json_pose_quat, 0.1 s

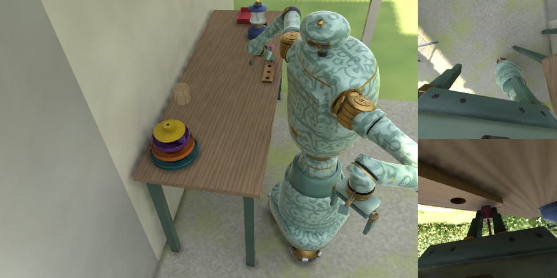R -58 -713 35, -65 -29 -70, 41 -91 0, 20. L 268 546 319, 0 0 -100, 29 -96 0, 110. Base. Camera 746 980 1246, -14 -69 -71, -95 30 -10
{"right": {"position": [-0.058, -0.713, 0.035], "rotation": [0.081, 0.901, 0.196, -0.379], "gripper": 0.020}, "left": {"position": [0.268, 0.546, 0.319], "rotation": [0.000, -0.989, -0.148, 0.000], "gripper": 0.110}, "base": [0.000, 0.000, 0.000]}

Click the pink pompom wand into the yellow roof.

{"right": {"position": [-0.056, -0.712, 0.056], "rotation": [0.084, 0.899, 0.204, -0.379], "gripper": 0.000}}
